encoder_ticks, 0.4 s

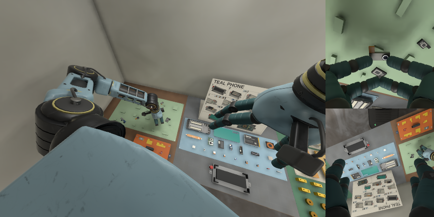R joints 120 31 -79 121 127 -98 5, 280 -54 488, 0 0 -100, 0 100 0, 112, tips 19 -66 131, 19 66 131, -19 66 131, -19 -66 131. L joints 50 66 -94 107 -124 48 99, 379 272 35, 13 -11 -99, 69 72 1, 18, tips 19 17 109, 19 -18 109, -19 -6 108, -19 6 108. Torso joints 884. Base. Camera 109 43 718, 43 32 -84, 60 -80 0
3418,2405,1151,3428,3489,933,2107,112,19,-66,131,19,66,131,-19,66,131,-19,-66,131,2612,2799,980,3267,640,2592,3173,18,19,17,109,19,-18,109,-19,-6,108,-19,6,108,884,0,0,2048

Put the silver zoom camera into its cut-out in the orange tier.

3418,2405,1151,3428,3488,933,2106,112,19,-66,131,19,66,131,-19,66,131,-19,-66,131,2596,2882,894,3453,592,2607,2711,4,19,12,106,19,-9,104,-19,-1,105,-19,1,105,884,0,0,2048
